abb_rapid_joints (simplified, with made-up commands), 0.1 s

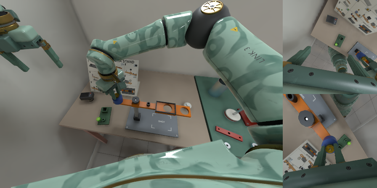R joints 107 0 -108 88 -100 86 -168, 409 55 250, 0 0 -100, -71 70 0, 24. L joints 125 50 -109 92 148 -115 78, 476 299 403, 1 0 -100, 0 -100 0, 110. Torso joints 436. Base. Camera 110 -14 620, 60 -11 -79, -19 -98 0
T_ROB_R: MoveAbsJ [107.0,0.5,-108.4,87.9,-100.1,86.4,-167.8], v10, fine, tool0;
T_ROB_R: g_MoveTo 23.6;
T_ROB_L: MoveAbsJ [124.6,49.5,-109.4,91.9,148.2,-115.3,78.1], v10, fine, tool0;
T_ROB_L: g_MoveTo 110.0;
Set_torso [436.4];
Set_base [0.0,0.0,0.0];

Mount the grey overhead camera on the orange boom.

T_ROB_R: MoveAbsJ [106.8,0.6,-108.3,87.9,-100.3,86.6,-161.9], v10, fine, tool0;
T_ROB_R: g_MoveTo 0.6;
Set_base [-0.1,0.0,0.0];
